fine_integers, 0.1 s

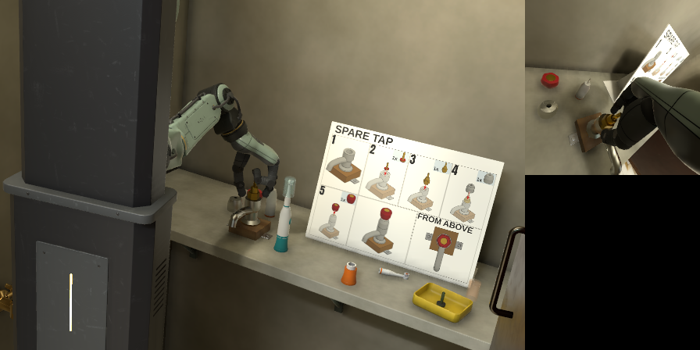R 477 -126 113, -1 0 -100, 48 -88 -1, 24, tips 19 26 148, 20 86 150, 8 53 87, -14 49 78. Camera -1039 -495 758, 91 21 -36, 27 -96 11
47659,-12638,11339,-30421,-7687,185,2406,1948,2634,14826,1962,8641,14975,775,5257,8737,-1359,4934,7762

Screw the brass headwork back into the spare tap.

47696,-12654,11330,-29145,-11734,39,2334,1962,2574,14818,1954,8549,14972,783,5252,8921,-1369,4875,7909
